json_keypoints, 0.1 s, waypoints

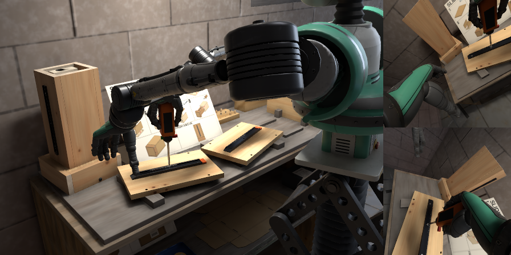R 459 154 1039, 7 -2 -100, 79 61 4, 36, tips 4 18 123, 22 67 125, 5 71 126, -12 75 122, -28 82 110. L 395 399 1039, -1 -1 -100, -97 26 1, 96, tips 15 12 123, 21 -106 124, 4 -106 125, -13 -107 122, -28 -104 102. Base. Camera -207 944 1454, 54 -75 -38, -82 -58 -3
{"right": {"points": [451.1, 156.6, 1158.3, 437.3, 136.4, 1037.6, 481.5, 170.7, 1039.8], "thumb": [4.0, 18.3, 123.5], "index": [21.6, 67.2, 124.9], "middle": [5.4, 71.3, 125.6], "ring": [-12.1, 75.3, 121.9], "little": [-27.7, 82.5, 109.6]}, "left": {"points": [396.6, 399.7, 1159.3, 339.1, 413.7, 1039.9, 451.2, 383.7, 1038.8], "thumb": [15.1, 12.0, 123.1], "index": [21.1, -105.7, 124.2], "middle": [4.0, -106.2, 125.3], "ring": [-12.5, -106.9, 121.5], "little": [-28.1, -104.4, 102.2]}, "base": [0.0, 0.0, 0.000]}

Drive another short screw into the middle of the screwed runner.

{"right": {"points": [452.0, 155.3, 1157.8, 443.4, 141.9, 1037.2, 477.5, 163.8, 1039.2], "thumb": [6.3, 40.7, 118.8], "index": [21.0, 58.2, 122.7], "middle": [5.3, 64.3, 123.6], "ring": [-12.5, 72.9, 121.2], "little": [-27.6, 82.4, 109.6]}, "left": {"points": [396.0, 398.7, 1159.9, 338.5, 412.6, 1040.5, 450.7, 383.2, 1039.3]}, "base": [0.0, 0.2, 0.000]}
